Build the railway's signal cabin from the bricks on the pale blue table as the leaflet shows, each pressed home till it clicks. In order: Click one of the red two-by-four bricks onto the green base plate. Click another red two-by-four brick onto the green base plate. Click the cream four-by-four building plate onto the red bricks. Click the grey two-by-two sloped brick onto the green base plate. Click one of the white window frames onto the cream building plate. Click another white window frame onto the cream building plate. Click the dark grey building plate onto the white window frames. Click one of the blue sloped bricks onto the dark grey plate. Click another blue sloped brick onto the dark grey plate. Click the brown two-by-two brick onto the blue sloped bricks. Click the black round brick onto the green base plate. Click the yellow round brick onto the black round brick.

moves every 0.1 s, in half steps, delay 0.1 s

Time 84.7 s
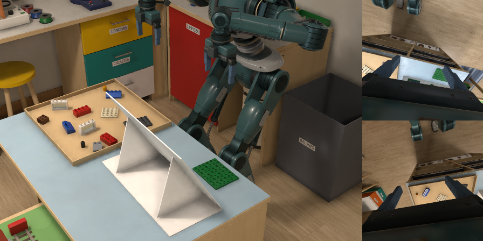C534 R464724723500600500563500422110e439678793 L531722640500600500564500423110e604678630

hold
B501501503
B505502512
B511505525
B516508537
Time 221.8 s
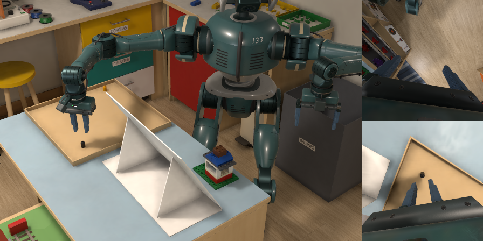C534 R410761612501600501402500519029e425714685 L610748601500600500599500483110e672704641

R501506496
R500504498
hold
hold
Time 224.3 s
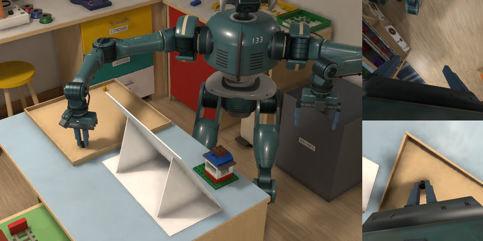C534 R410774612500600501402500518014e424717686 L610748601500600500599500483110e672704641

R522426524
R541426544
R554436560
R566450573
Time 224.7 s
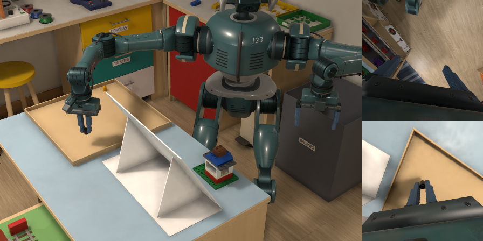C534 R416759618500600500402500518014e422714695 L610748602500600500599500483110e672704641

R574458574502494498500
R580460567502486498500
R590460544500484498500
R598464521500484498500
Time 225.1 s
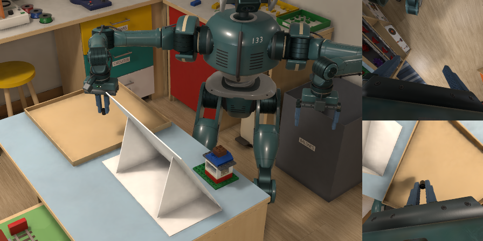C534 R432749633500600500401500512014e421713705 L610748602500600500599500483110e672704641

R603470494502484498500e505482458
R602476471502484500500
R601482455502484500500
R595488444500484498500
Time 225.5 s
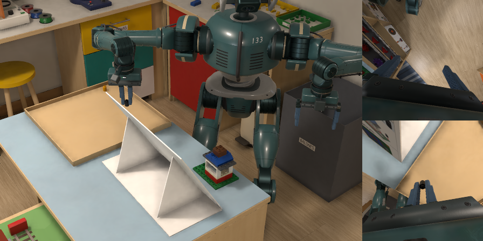C534 R454743630499600500400499500014e423709692 L610748602500600500599500483110e672704641

R589490434500484498500
R585490430500484500500
R584492425498484500500e549478407
R582494425498484500500
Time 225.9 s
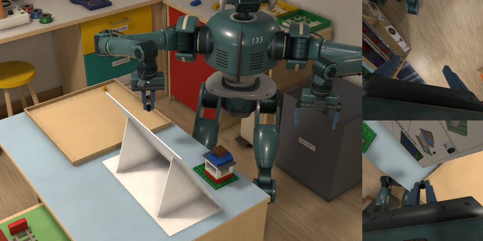C534 R474741615499600501401500488014e432705670 L610748601500600500599500483110e672704641

R581496423498484500500
R579496422498484500500
R579496422498484500500
R579496422498482500500
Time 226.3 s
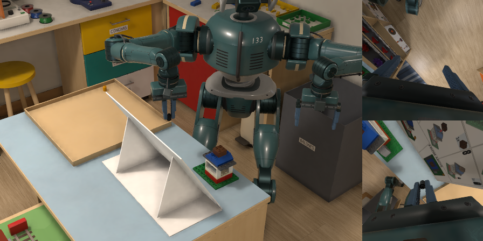C534 R491740599499600501403500476014e447703652 L610748601500600500599500483110e672704641

R579504422500484500500
R572518427500484500500
R549552450498484500500
R525580474498484500500
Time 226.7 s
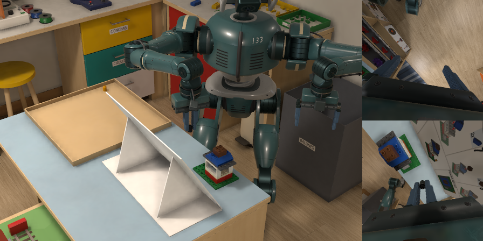C534 R508742583499600501407500464014e464704640 L610749601500600500599500483110e672704641

R506590491498488500500
R501584496498488500500
R498570500498490500500
R498560500500492500500
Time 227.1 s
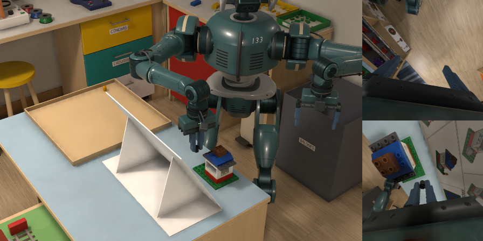C534 R510761581499600500411499455014e463712640 L610748602500600500599500483110e672704641

R498546500500494500500
R500536500
R500522500500498500500
R498514500
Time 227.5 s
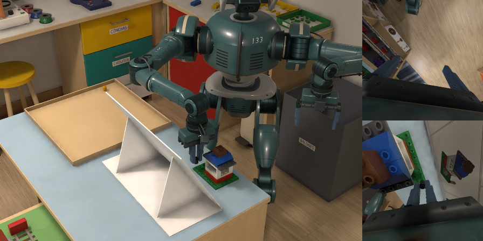C534 R509770581499600500412499452014e463716640 L610748602500600500599500483110e672704641

R500508500
R500504500
hold
hold
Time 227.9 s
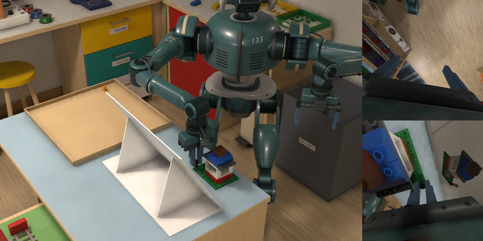C534 R509772581499600500413499451014e463717640 L610748602500600500599500483110e672704641

R500500500
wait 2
R501502496
R503504494498500500500
R502506498
R499508504
R497508504
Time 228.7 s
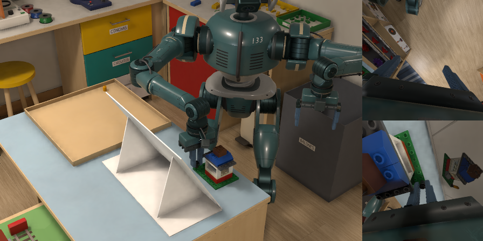C534 R510772580499600499413499451014e463717640 L610748602500600500599500483110e672704641

R499506504
R499504504
R499506504
R500510500
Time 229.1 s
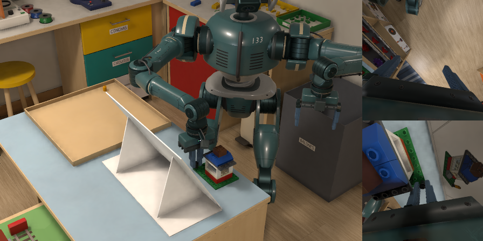C534 R509773581499600499413499451014e462718640 L610748602500600500599500483110e672704641

R500516500
R500516500
hold
hold
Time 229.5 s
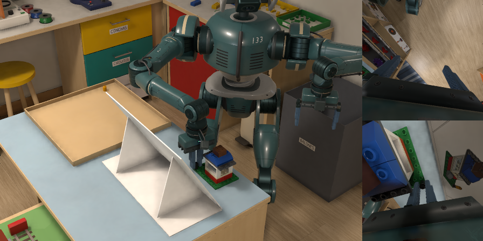C534 R509774581499600499413499451014e462718640 L610748602500600500599500483110e672704641

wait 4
R500506500
R500500500500500500510
R500498500500500500509
hold
hold
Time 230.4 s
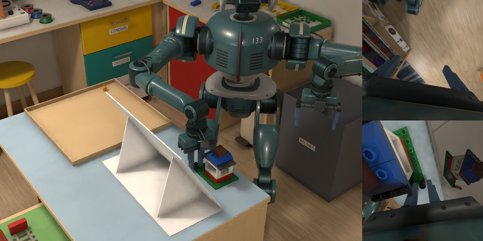C534 R509774581499600499413499451023e462718640 L610749602500600500599500483110e672704641

hold
hold
R500474500
R500444500
R500416500
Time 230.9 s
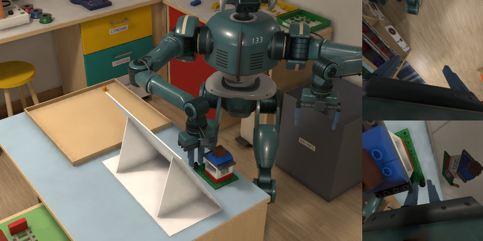C534 R509768581500600499413499451023e462715640 L610748601500600500599500483110e672704641

R500400502
R497392508
R489398516502496500500
R466426543500492500500
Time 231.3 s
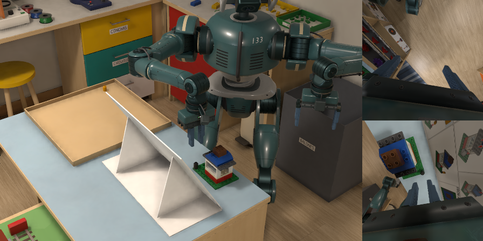C534 R508746583499600499413499450023e462705641 L610748602500600500599500483110e672704641

R447460570500488500500
R436484586500486500500e419494559
R435496590502486500503e419502567
R435502592502486500500e422510574
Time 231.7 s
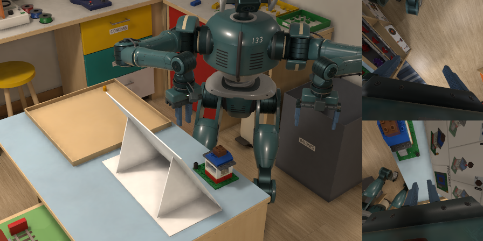C534 R496740600499600499418499442026e445703653 L610749602500600500599500483110e672704641

R435504590502486500500e427512581
R433506592502486500500
R433506592502486500500
R435506592502486498500
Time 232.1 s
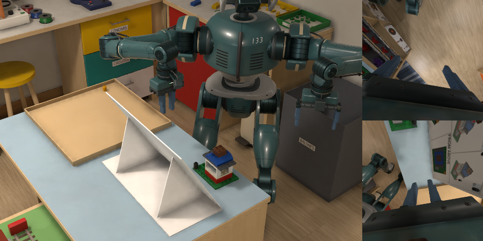C534 R482741620500600499425499434026e431706672 L610748602500600500599500483110e672704641

R435506592502488498503
R435508592502488500500
R433510592502486500500
R433512592502486500500
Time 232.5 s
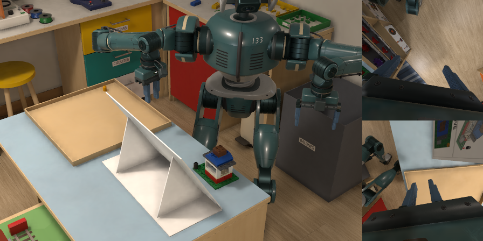C534 R468742639500600499432500427029e422710696 L610748601500600500599500483110e672704641

R435514590502486500500
R435516590502486500500
R435516590502486500500
R437516591502486500500
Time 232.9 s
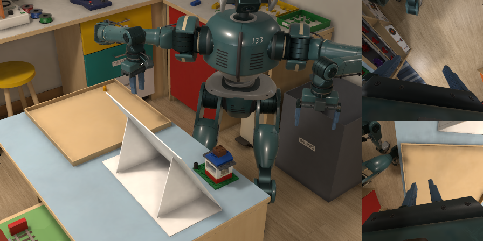C534 R455745657500600499439500421029e421714716 L610748601500600500599500483110e672704641

R437518591502486500500
R436520588500488500500
R436522588500488500500e561496616
R438522589502486500500e572470608
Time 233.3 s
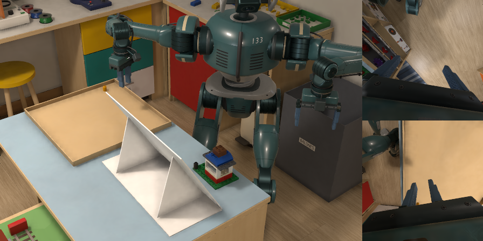C534 R440750679501600499448500415029e433717751 L610748602500600500599500483110e672704641

R438520589502486502500e577460595
R436518588502486502500e573478580
R436520588500486500500e565494558
R439522581500486500500e555504546
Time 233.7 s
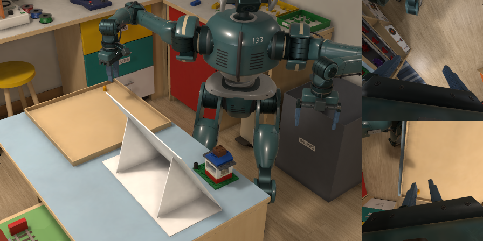C534 R426754698501600500457500410029e449712768 L610749602500600500599500483110e672705641

R447524572502488500500e541512534
R462530552502490502500e529510521
R476534532
R489524514500496500500
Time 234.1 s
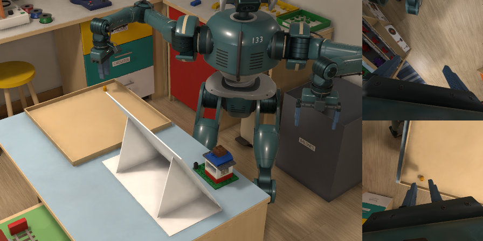C534 R417760710500600500463500407029e456714774 L610749602500600500599500483110e672704641

R497512504
R500506500
R500504500
hold
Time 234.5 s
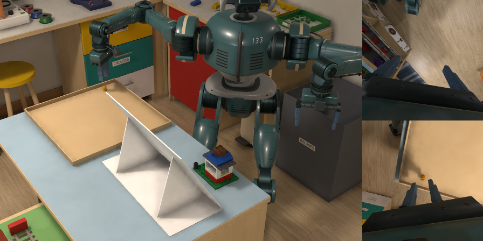C534 R417762711501600500464500407029e457714774 L610748602500600500599500483110e672704641

hold
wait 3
R498520500
R496538499500498500500
R496546499
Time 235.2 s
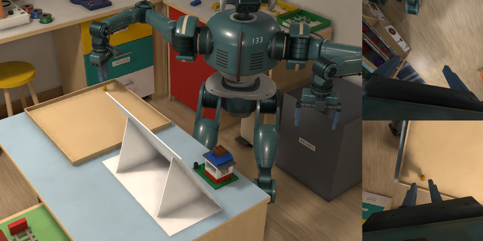C534 R416765711501600500464500407029e457715774 L610748602500600500599500483110e672704641

R498544500e500512502
R500534500e500512502
R500522500e500508500 Le502502500
hold
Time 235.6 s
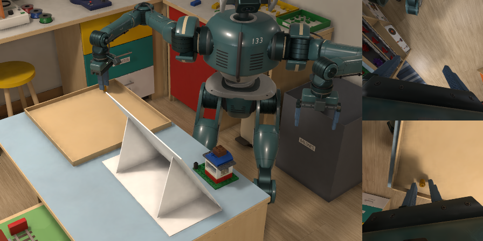C534 R416774711501600500465500406029e457717774 L610748601500600500599500483110e672705641

R500504500
hold
hold
R500498500500500500471
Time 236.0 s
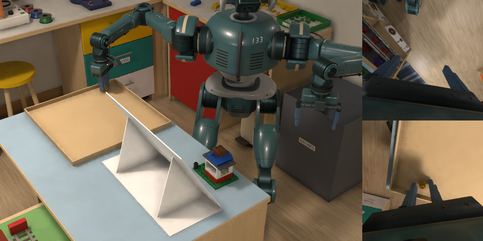C534 R416775711500600500465500406029e457717774 L610749602500600500599500483110e672705641

hold
hold
hold
hold
